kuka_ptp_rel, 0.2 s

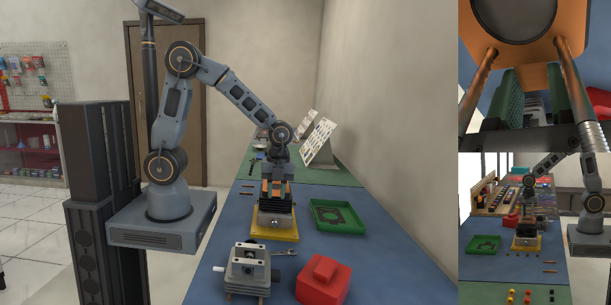R joints -4 6 126 -1 48 -86, 405 21 145, 0 -1 -100, 100 0 0, 27. Torso joints 520. Base. Camera 382 -715 456, -16 96 -25, 99 17 1

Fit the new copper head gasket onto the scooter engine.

PTP_REL {A1 0.00, A2 0.21, A3 -0.10, A4 0.00, A5 -0.09, A6 0.01}
GRIP(46.1)
